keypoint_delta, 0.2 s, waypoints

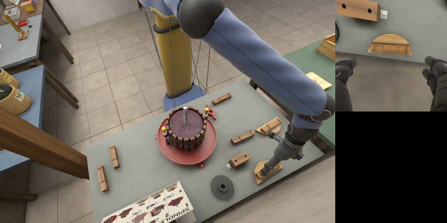R 416 768 202, 9 99 -15, 88 -1 48, 146, tips 0 -85 177, 15 83 179, -15 84 178. Base. Camera 1631, -9 82 56, 99 11 0

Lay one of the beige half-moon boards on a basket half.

R503534493495501514489503508t500501500i500500500m500499500 B500500500
